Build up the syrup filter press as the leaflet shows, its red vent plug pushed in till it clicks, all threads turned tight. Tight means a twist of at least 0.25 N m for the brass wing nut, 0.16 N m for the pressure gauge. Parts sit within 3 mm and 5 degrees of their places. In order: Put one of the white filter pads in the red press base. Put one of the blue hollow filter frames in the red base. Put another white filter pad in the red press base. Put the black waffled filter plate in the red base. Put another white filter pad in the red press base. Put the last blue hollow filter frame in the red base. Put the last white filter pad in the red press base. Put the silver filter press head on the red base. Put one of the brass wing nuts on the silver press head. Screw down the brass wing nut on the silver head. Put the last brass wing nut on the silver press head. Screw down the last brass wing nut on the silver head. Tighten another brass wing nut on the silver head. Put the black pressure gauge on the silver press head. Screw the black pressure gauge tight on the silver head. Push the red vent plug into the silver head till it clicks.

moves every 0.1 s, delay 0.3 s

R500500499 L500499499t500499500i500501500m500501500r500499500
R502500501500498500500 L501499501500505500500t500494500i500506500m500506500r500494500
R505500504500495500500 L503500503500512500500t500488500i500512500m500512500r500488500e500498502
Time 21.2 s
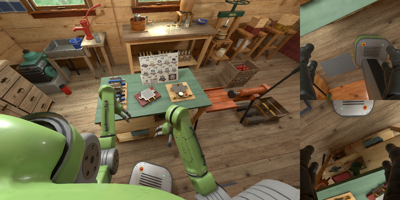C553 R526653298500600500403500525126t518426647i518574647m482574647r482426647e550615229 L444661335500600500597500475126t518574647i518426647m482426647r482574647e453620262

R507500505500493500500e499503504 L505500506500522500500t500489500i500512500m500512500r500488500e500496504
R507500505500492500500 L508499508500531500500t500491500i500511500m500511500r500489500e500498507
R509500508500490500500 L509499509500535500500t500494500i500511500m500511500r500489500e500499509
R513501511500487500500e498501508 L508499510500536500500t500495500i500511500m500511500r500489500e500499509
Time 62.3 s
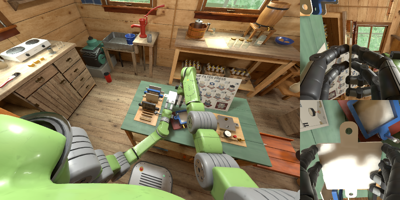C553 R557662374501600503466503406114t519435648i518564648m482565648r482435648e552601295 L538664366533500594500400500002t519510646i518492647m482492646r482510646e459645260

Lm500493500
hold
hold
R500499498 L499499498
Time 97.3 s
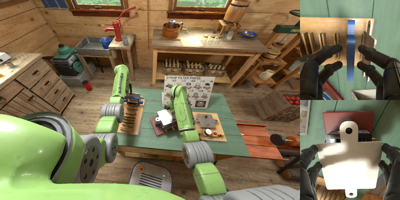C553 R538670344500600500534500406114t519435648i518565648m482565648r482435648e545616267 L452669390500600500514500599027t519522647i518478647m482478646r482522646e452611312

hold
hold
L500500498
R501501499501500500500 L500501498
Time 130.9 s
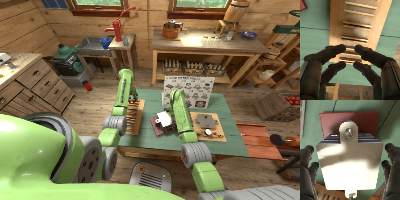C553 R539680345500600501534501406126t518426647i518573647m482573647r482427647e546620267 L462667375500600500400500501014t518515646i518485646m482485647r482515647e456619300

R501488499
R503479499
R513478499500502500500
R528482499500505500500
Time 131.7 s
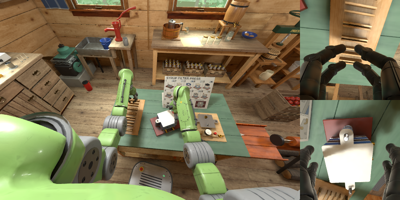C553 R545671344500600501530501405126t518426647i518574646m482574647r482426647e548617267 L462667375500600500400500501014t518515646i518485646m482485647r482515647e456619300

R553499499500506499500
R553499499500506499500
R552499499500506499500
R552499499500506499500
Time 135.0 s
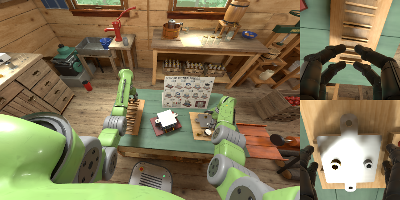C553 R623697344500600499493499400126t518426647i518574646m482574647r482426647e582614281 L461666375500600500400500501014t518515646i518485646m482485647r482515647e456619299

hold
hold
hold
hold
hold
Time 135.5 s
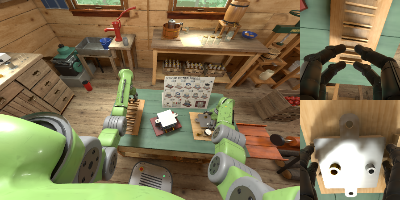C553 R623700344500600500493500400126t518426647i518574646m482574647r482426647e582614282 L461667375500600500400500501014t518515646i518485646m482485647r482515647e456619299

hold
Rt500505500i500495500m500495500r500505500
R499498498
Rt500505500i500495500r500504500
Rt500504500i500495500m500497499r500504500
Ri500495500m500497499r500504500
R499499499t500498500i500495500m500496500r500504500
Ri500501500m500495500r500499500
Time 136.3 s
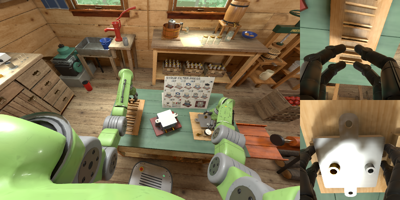C553 R623700344500600500493500400119t518432647i518567647m482568647r482432647e582615282 L461666375500600500400500501014t518515646i518485646m482485647r482515647e456619299

Rt500515503i500477503m500478503r500523503
Rt500534503i500452500m500453500r500548501
Rt500547499i500433490m500434491r500568492
Rm500434491
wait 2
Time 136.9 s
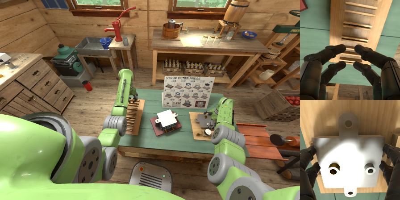C553 R623700344500600500493500400114t518434647i518564647m482564647r482434647e582615282 L461666375500600500400500501014t518515646i518485646m482485647r482515647e456619299

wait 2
R499494499
R499487499
R498474499
R495463499500498500500
R491452499500496500500
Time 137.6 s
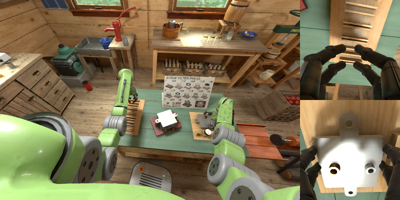C554 R623699344500600500493500400113t518435647i518564647m482564647r482435647e582615281 L461667375500600500400500501014t518515646i518485646m482485647r482515647e456619299

R487446499500495500500
R485447499500495501500e493482498 Le500501502
R482452500500494501500
R472466500499494501500
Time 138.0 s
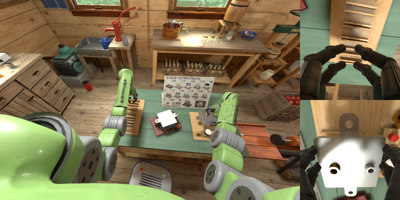C554 R620683343501600500497500400113t518435647i518564647m482564647r482435647e579614278 L461666375500600500400500501014t518515646i518485646m482485647r482515647e455619299

R461481499499494501500
R453491499499494501500
R448495499499495501500
R446497499500495501500
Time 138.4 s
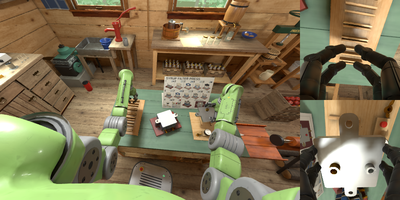C553 R610668344500600500505500400113t518435647i518564647m482564647r482435647e574610276 L461668375500600500400500501014t518515646i518485646m482485647r482515647e456620299

R447497499500494500500
R448498499500494501500
R449498499499494501500
R448497499499494501500
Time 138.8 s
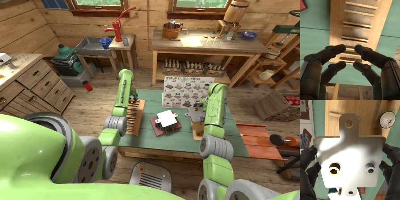C553 R589667344501600501513500401113t518435647i518564647m482564647r482435647e564613271 L461667375500600500400500501014t518515646i518485646m482485647r482515647e456620299

R448497499500494501500
R448498498500494501500
R449498498500495501500
R450499498500495501500
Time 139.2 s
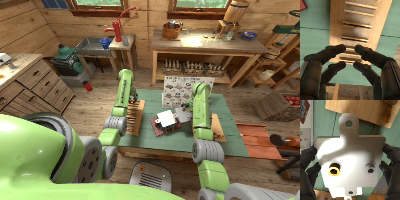C553 R566667344501600500522500403113t518435647i518564647m482564647r482435647e555615268 L461668375500600500400500501014t518515646i518485646m482485647r482515647e456620299

R453501499500494501500e486498502 Le500501502
R465505499500495501500e490500502
R479508499500497501500e494504502
R491505498e498502501
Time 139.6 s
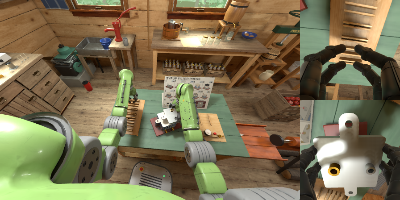C553 R544667344501600500530499405113t518435647i518564647m482564647r482435647e548616267 L462668375500600500400500501014t518515646i518485646m482485647r482515647e456620299

Re500499501
Re501500501 Le500495500
hold
hold
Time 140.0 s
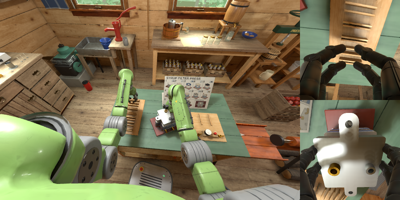C554 R536670344501600500534499406113t518435647i518564647m482564647r482435647e545616267 L462667375500600500400500501014t518515646i518485646m482485647r482515647e456621299

R500498499500500501500
hold
R501498499500500501500
R501500498
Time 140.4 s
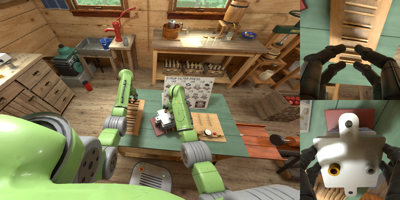C553 R536670344501600500534500406113t518435647i518564647m482564647r482435647e544617267 L462668375500600500400500501014t518515646i518485646m482485647r482515647e456620299

R501502497500499502500
R501502497
R501502498
R501503499
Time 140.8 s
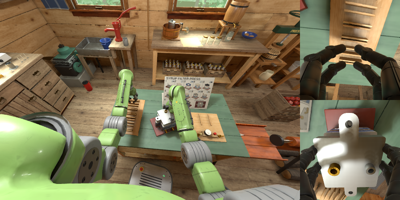C554 R536671344500600500534500406113t518435647i518564647m482564647r482435647e545617267 L462668375500600500400500501014t518515646i518485646m482485647r482515647e456620299

R500503499
R500502499
R500502499
R500503499
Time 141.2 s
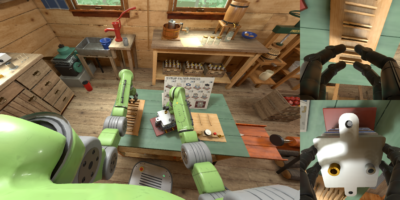C553 R536674343499600500535500406113t518435647i518564647m482564647r482435647e545618267 L462668375500600500400500501014t518515646i518485646m482485647r482515647e456620299

R500503498
R500502498
R500502499
R500502499
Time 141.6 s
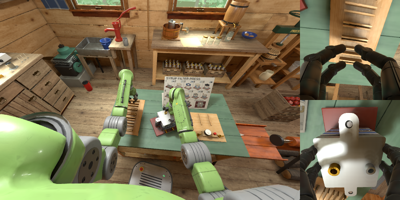C553 R536676343499600500535500406113t518435647i518564647m482564647r482435647e545619267 L462668375500600500400500501014t518515646i518485646m482485647r482515647e456620299

R500502499
Rt500543499i500433490m500433490r500565492
R500498499500500501500
hold
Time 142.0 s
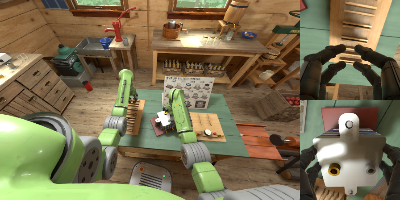C553 R536677344499600500535500406113t518435647i518564647m482564647r482435647e545620267 L462668375500600500400500501014t518515646i518485646m482485647r482515647e456620300

hold
hold
hold
hold
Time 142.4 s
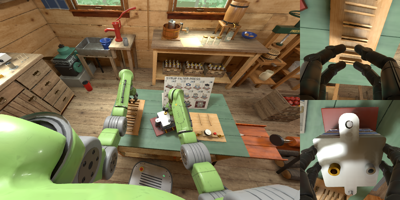C553 R536677344500600500534500406113t518435647i518564647m482564647r482435647e545620267 L462668375500600500400500501014t518515646i518485646m482485647r482515647e456620300

R501499498499500503500
R502499497498499505500
R502500498
hold
R501497500
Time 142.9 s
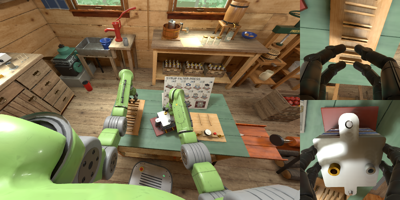C553 R536677343498600499534500406113t518435647i518564647m482564647r482435647e545620267 L462668375500600500400500501014t518515646i518485646m482485647r482515647e456620299

R500497500
R499497500
R498498500
hold
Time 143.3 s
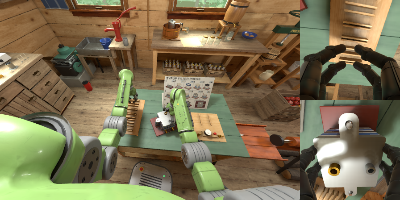C553 R537678343496600499535500406113t518435647i518564647m482564647r482435647e546620267 L462668375500600500400500501014t518515646i518485646m482485647r482515647e456620299

R498498498
R498498497
R499498497
hold
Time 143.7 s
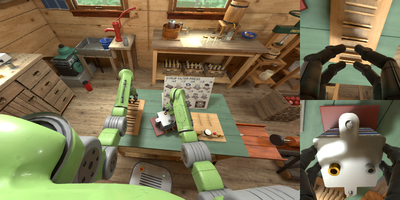C553 R536678344496600499535500406113t519435647i518564647m482564647r482435647e545620267 L461667375500600500400500501014t518515646i518485646m482485647r482515647e456620299

R500498499
hold
hold
hold
R500499499500500500500
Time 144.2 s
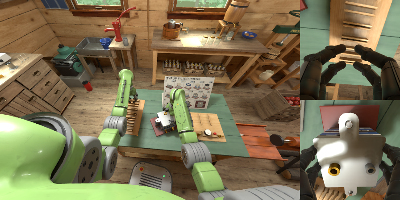C554 R536678343496600499535500406113t518435647i518564647m482564647r482435647e545620267 L461668375500600500400500501014t518515646i518485646m482485647r482515647e456620299

hold
R500499499500500500500
R500500499500500500500
R500499498500500500500
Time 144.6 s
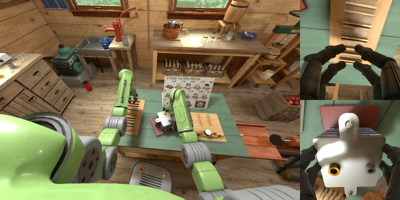C553 R536678343496600499535500406113t518435647i518564647m482564647r482435647e545620267 L461668375500600500400500501014t518515646i518485646m482485647r482515647e456620299

R500499498
hold
hold
R500497499
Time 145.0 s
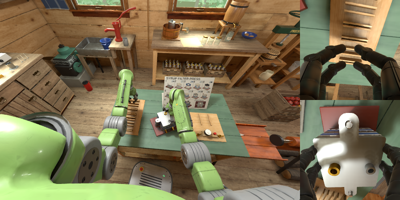C553 R536678344498600499535500406113t518435647i518564647m482564647r482435647e545620267 L462668375500600500400500501014t518515646i518485646m482485647r482515647e456620300

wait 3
R500500499500500500500t500527502i500457500m500458501r500540501
Rt500504501i500493502m500493502r500507502
R500500498t500499500i500501500m500501500r500499500
Rt500499500i500501500m500501500r500499500
Rt500499500i500501500m500501500r500498500
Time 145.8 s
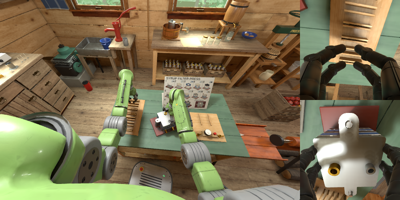C553 R536678344498600499534500406113t518435647i518564647m482564647r482435647e545620267 L462668375500600500400500501014t518515646i518485646m482485647r482515647e456620299

Rt500498500i500502500m500502500
Rt500492499i500507500m500507500r500494500
R501500499
R501500499t500496500
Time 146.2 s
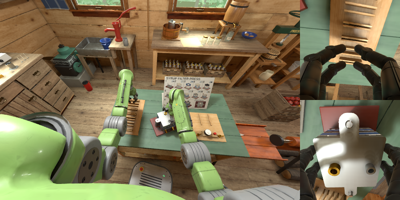C553 R536679343498600499535500406119t518432647i518567646m482567647r482432647e545620267 L462668375500600500400500501014t518515646i518485646m482485647r482515647e456620299

hold
hold
hold
R500498499
R500496499
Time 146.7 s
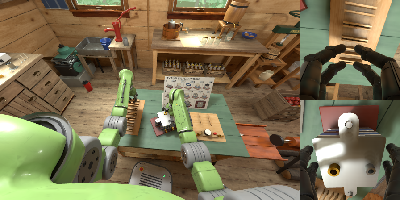C553 R536679344498600499535500406126t518425647i518574646m482574646r482426647e545620267 L462668375500600500400500501014t518515646i518485646m482485647r482515647e456620299

R500491499
R501483498
R501478499
R500480499
R500486499
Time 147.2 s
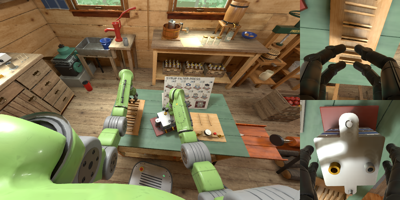C553 R536677344498600499534500406126t518426647i518574646m482574646r482426647e545620267 L462668375500600500400500501014t518515646i518485646m482485647r482515647e456620299

hold
R501498499
hold
hold
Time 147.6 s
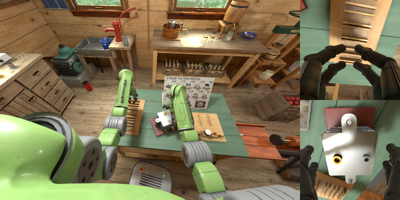C553 R536669344498600499535500406126t518426647i518574646m482574646r482426647e545617268 L462668375500600500400500501014t518515646i518485646m482485647r482515647e456620300

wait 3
R501500499
hold
hold
R505494496500501500500t500502500i500498500m500498500r500501500e502504499 Le500505503
R512489493500502500500t500508500i500492500m500492500r500507500e504501496 Le500506503
R524490487500504500500t500512500i500488500m500488500r500512500
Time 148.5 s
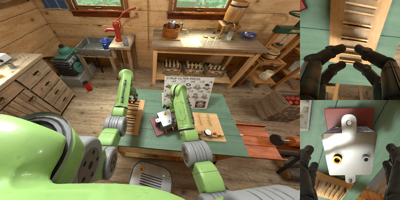C553 R537669344498600499535500406126t518426647i518574646m482574646r482426647e545617268 L462668375500600500400500501014t518515646i518485646m482485647r482515647e456620300

R535493482500505500500t500511500i500488500m500488500r500511500
R542498478500505500500t500509500i500488500m500489500r500510500
R544499477500505499500t500506500i500488500m500489500r500510500
R545500477500505499500t500505500i500488500m500489500r500510500
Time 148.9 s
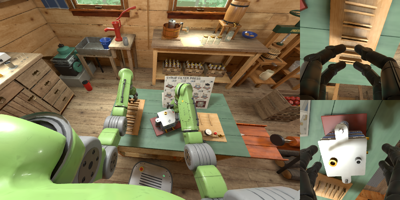C553 R544664340498600499530500405113t518435647i518564647m482564647r482436647e547616265 L462666375501600500400501501014t518515646i518485646m482485647r482515647e456620300

R544501478499505499500t500505500i500488500m500489500r500510500
R544500478499505499500t500507500i500488500m500489500r500510500
R543501478500506499500t500508500i500488500m500488500r500511500
R540508479500506499500t500509500i500488500m500488500r500511500
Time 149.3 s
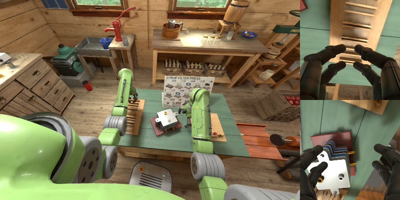C553 R563664331498600500523501403090t518444647i518550647m482551647r482447647e552617256 L461666375500600500400500501014t518515646i518485646m482485647r482515647e456620300

R535517482499505499500t500509500i500488500m500488500r500511500
R528529486499505499500t500509500i500489500m500488500r500512500
R522538489500505499500t500508500i500495500m500495500r500511500
R519543489500505499500t500511500i500496500m500495500r500506500
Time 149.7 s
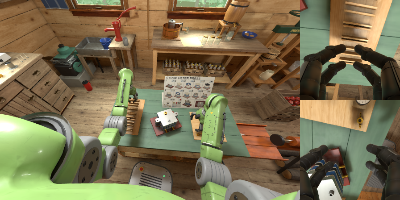C553 R581666322498600500515501401067t518454647i518536647m482537647r482460647e556618250 L462666375500600500400500501014t518515646i518485646m482485647r482515647e456620300

R518542490501505499500t500512500r500504500
R514533492501504499500t500509498i500485496m500484496r500515496
R510522494501503499500t500502500i500499500m500499500r500502500
R505511496t500502500r500499500
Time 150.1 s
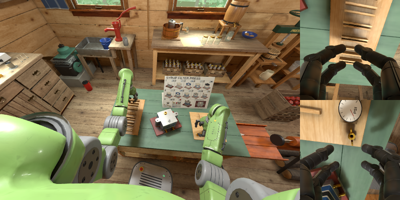C553 R591683317498600499507499400047t518466647i518529647m482529647r482470647e557624248 L462666375500600500400500501014t518515646i518485646m482485647r482515647e456620300

hold
hold
hold
Ri500501500
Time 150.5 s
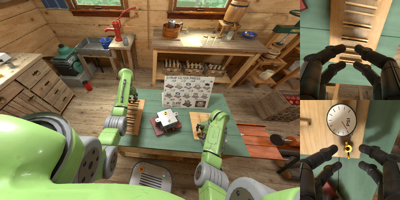C553 R595692315499600500504500400038t518472647i518525646m482526647r482474647e558628247 L461666375500600500400500501014t518515646i518485646m482485647r482515647e456620300

R499500500
hold
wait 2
R500502500500497499500t500505500i500495500m500495500r500505500
R500506502500494499500
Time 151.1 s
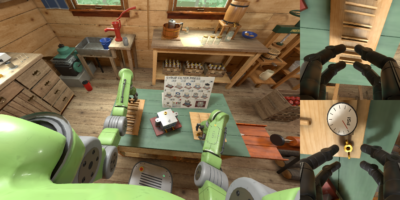C553 R594692315499600500504500400038t518473647i518527647m482527647r482473647e558628247 L461666375500600500400500501014t518515646i518485646m482485647r482515647e456620300

R500510502500493500500t500505500i500495500m500494500r500505500
R500512501500494500500t500505500i500495500m500494500r500505500
R500513500t500501500i500499500m500498500r500501500
R500511500t500510496i500486495m500486495r500514495
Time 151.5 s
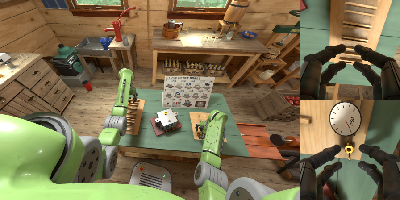C553 R594694316500600500509500400030t518477647i518524647m482523647r482477647e558628248 L462666375500600500400500501014t518515646i518485646m482485647r482515647e456620300

R500508499t500502500i500498500m500498500r500502500
R500505498t500507498i500490497m500490497r500510497
Rt500512495i500483493m500482492r500517493
Rt500497501i500503501m500504501r500497501
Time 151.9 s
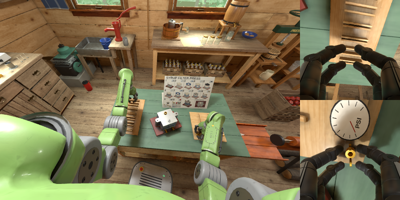C553 R594699316500600500513500401016t518484645i518516645m482515645r482484645e558629248 L461666375500600500400500501014t518515646i518485646m482485647r482515647e456620300

Rt500493503
Rt500491504i500512505m500512504r500489504
Rt500500501i500502502m500501502r500498502
Rt500505500i500497501m500497501r500503501
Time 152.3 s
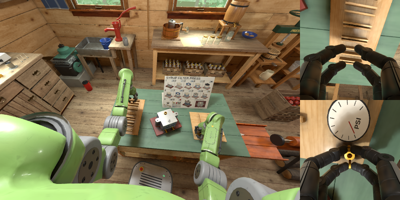C553 R594700316500600500513500401007t518487644i518510644m482510644r482489644e558630248 L461666375500600500400500501014t518515646i518485646m482485647r482515647e456620300

Rt500506500i500494500m500495500r500505500
Rt500505500i500494500m500494500r500506500
Rt500505500i500494500m500494500r500506500
Rt500505500i500494500m500494500r500505500
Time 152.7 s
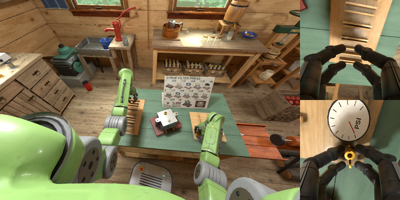C553 R594700316500600500513500401014t518486647i518515647m482515647r482484647e558630248 L461666375500600500400500501014t518515646i518485646m482485647r482515647e456620300

Rt500505500i500494500m500494500r500506500
Rt500501500i500497500m500494500r500506500
Rt500504498i500493497m500493497r500507497
Rt500511494i500484491m500484491r500515491
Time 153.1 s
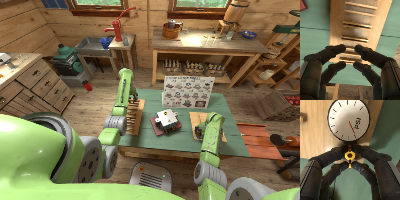C553 R594700316500600500513500401002t518491647i518509647m482509647r482490647e558630248 L461666375500600500400500501014t518515646i518485646m482485647r482515647e456620300

Rt500517491i500476486m500476486r500523486
Rt500517491i500476486m500476486r500524486
hold
hold
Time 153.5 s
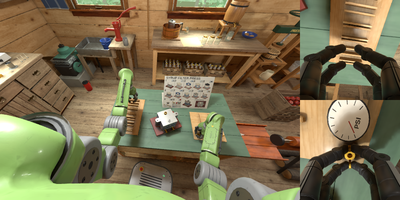C553 R594700316500600500513500401000t518492646i518508647m482507647r482492646e558630248 L462666375500600500400500501014t518515646i518485646m482485647r482515647e456620300

R500494499
R499488500500499500500
R497482505
R494476511500498500500
R488472521500495500500
